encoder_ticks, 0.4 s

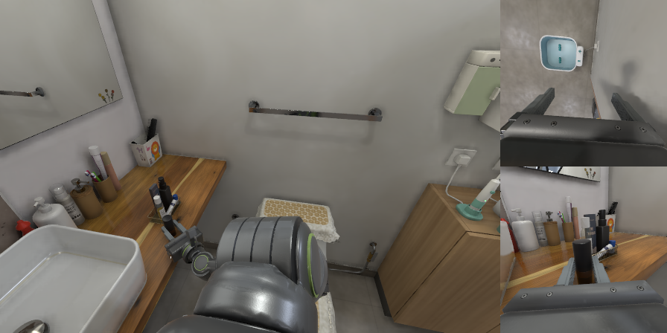R joints -19 30 99 -78 -34 110, 441 -531 42, 84 -55 0, -55 -84 1, 31. L joints 44 35 68 32 -115 -2, 607 428 121, 0 0 -100, 0 -100 0, 110. Torso joints 725. Camera 72 -87 636, 16 -82 -56, -98 -19 0
1829,2387,3173,1164,1656,3299,31,2548,2447,2825,2408,745,2026,110,725

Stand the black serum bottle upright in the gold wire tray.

1829,2389,3175,1175,1657,3290,46,2547,2447,2825,2408,745,2026,110,725
